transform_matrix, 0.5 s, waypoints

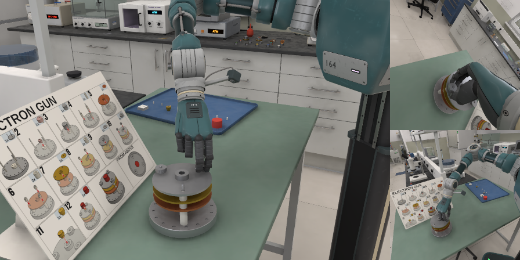R 478 -1 122, 0 1 -100, 34 94 1, 16, tips 15 30 124, 24 61 125, 5 60 126, -10 41 58, -21 40 53. Base. Camera 805 635 523, -40 -82 -41, -90 44 -1
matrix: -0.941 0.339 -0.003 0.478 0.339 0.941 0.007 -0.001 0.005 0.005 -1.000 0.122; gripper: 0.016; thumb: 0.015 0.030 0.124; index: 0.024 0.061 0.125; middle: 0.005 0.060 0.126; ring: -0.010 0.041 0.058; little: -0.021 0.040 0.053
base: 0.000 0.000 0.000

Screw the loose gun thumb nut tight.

matrix: -0.578 0.816 -0.008 0.476 0.816 0.578 0.007 -0.002 0.010 -0.003 -1.000 0.122; gripper: 0.001; thumb: 0.017 0.045 0.119; index: 0.023 0.053 0.123; middle: 0.006 0.051 0.121; ring: -0.010 0.041 0.057; little: -0.021 0.041 0.051
base: 0.000 0.000 -0.001
